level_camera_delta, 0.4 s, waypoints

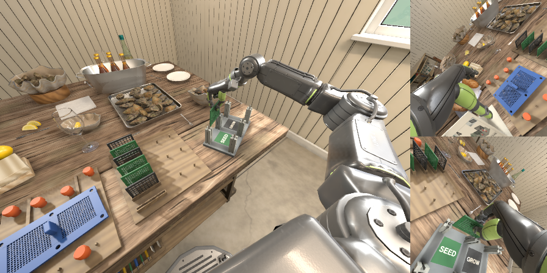R 43 362 538, -4 100 5, -87 -6 49, 0, tips 15 40 124, 24 53 126, 7 54 125, -10 43 56, -22 42 51. L -514 221 47, 0 100 1, 42 1 -91, 96, tips 15 12 123, 21 -106 124, 4 -106 125, -13 -107 122, -28 -104 102. Base. Camera 545, 0 71 71, 100 0 0

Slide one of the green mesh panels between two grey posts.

R499532500500500500500t503520492i497489495m499491495r500499500l500500500 L500500500500500500500 B500500500
